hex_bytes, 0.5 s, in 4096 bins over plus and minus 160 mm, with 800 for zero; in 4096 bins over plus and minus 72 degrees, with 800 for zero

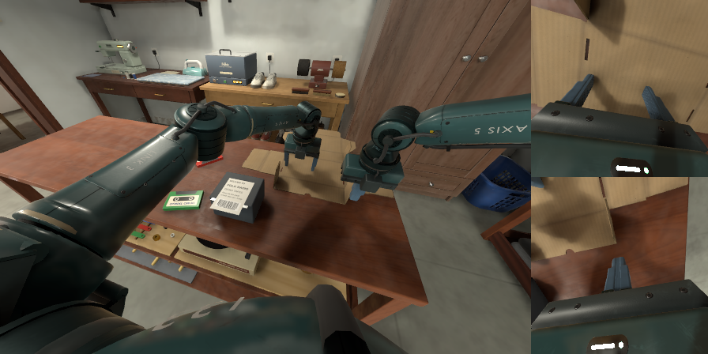R 237 343 321, 5 98 17, 96 0 -29, 0. L 128 399 527, 6 98 20, 95 0 -30, 87. Base. Head 17 41. Camera 416, 0 66 75, 100 0 0

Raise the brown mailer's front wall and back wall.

81B7FB816800800800FFF800800800800800800337800800800800800
